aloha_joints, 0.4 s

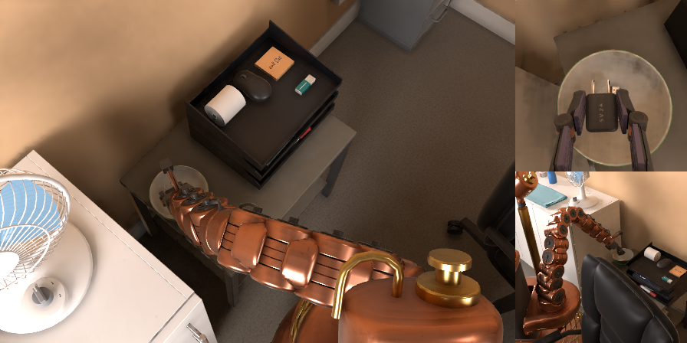R joints -52 12 -13 27 -40 2 -96, 447 488 550, 54 28 -79, 45 -89 0, 35. Torso joints 227. Camera -60 354 1752, 41 -6 -91, -9 -100 3
[-0.899, 0.201, -0.225, 0.475, -0.700, 0.042, -1.675, 0.36, 0.227]

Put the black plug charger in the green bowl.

[-0.843, 0.221, -0.327, 0.475, -0.637, 0.010, -1.581, 0.25, 0.227]
